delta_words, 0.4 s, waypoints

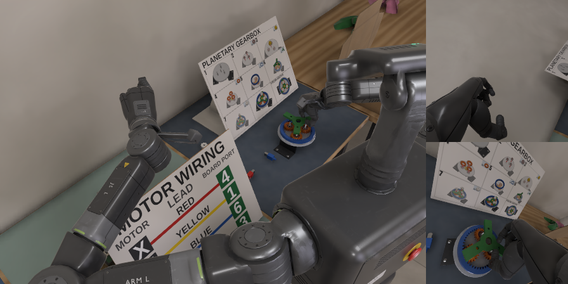R 306 863 934, 1 100 0, -30 0 95, 7, tips 18 31 107, 18 61 108, 6 45 63, -10 43 56, -22 42 51. L -177 614 724, -27 67 69, 10 73 -67, 29, tips 16 -16 107, 16 -77 107, 6 -43 74, -10 -40 66, -22 -39 59. Base. Camera 958, 0 72 70, 100 0 0

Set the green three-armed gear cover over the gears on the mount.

R right 1 down 10 away 1 tipnear 1 ccw 2 tipleft 1 close 7t500508495i502490495m500500500r500500500l501499500 L right 0 tipaway 0 open 1t500500500i500500500m500500500r500500499l500500500 B500500500
